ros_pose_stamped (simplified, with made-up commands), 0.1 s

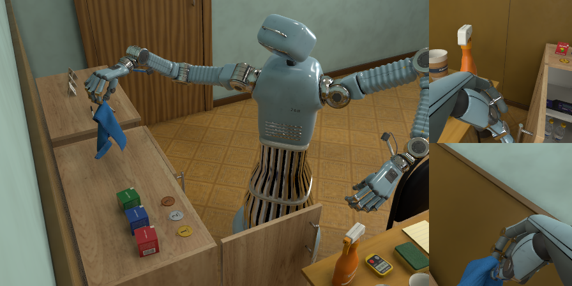R 429 -631 1090, 40 -12 -91, 87 -26 41, 0, tips 16 77 125, 25 89 127, 6 89 127, -11 90 122, -28 93 106. L 411 297 886, -26 -60 -75, -96 24 14, 45, tips 16 -59 127, 25 -120 128, 6 -120 127, -11 -121 122, -27 -123 106. Camera 1497 187 1787, -77 -27 -57, -33 95 -1
right_pose: {position: {x: 0.4286, y: -0.6311, z: 1.0901}, orientation: {x: 0.785, y: 0.582, z: 0.126, w: 0.171}}
right_gripper: {position: 0.0000}
right_thumb: {thumb_x: 0.0159, thumb_y: 0.0773, thumb_z: 0.1248}
right_index: {index_x: 0.0251, index_y: 0.0893, index_z: 0.1267}
right_middle: {middle_x: 0.0060, middle_y: 0.0893, middle_z: 0.1275}
right_ring: {ring_x: -0.0110, ring_y: 0.0901, ring_z: 0.1221}
right_little: {little_x: -0.0278, little_y: 0.0926, little_z: 0.1061}
left_pose: {position: {x: 0.4112, y: 0.2973, z: 0.8856}, orientation: {x: 0.594, y: -0.724, z: 0.161, w: 0.311}}
left_gripper: {position: 0.0448}
left_thumb: {thumb_x: 0.0161, thumb_y: -0.0586, thumb_z: 0.1274}
left_index: {index_x: 0.0246, index_y: -0.1199, index_z: 0.1276}
left_middle: {middle_x: 0.0065, middle_y: -0.1201, middle_z: 0.1272}
left_ring: {ring_x: -0.0114, ring_y: -0.1206, ring_z: 0.1222}
left_little: {little_x: -0.0271, little_y: -0.1232, little_z: 0.1061}

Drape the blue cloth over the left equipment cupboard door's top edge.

right_pose: {position: {x: 0.4284, y: -0.6309, z: 1.0899}, orientation: {x: 0.785, y: 0.582, z: 0.126, w: 0.171}}
right_thumb: {thumb_x: 0.0170, thumb_y: 0.0832, thumb_z: 0.1224}
right_index: {index_x: 0.0236, index_y: 0.0847, index_z: 0.1254}
right_middle: {middle_x: 0.0061, middle_y: 0.0854, middle_z: 0.1257}
right_ring: {ring_x: -0.0110, ring_y: 0.0911, ring_z: 0.1222}
right_little: {little_x: -0.0277, little_y: 0.0933, little_z: 0.1060}
left_pose: {position: {x: 0.4112, y: 0.2974, z: 0.8856}, orientation: {x: 0.594, y: -0.724, z: 0.161, w: 0.311}}
left_gripper: {position: 0.0449}
left_thumb: {thumb_x: 0.0161, thumb_y: -0.0581, thumb_z: 0.1272}
left_index: {index_x: 0.0245, index_y: -0.1198, index_z: 0.1276}
left_middle: {middle_x: 0.0068, middle_y: -0.1201, middle_z: 0.1271}
left_ring: {ring_x: -0.0114, ring_y: -0.1207, ring_z: 0.1219}
left_little: {little_x: -0.0278, little_y: -0.1237, little_z: 0.1058}
